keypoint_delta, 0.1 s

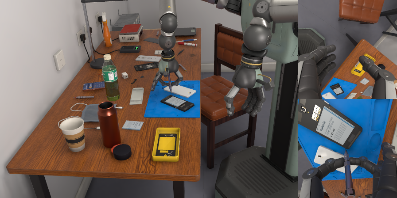R 44 706 1353, 1 100 9, -99 0 14, 5, tips 0 -13 129, 23 81 144, 0 10 131, -23 81 144. L 245 553 862, -16 98 -8, -90 -18 -40, 52, tips 0 36 145, 23 -34 146, 0 -34 146, -23 -34 146. Base. Camera 770, -4 49 87, 100 8 0

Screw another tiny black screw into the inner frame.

R500507500495499500505499499t500522483i500501500m500467467r500501500 L500500500504501501496500498t500500500i500500500m500500500r500500500 B500500500
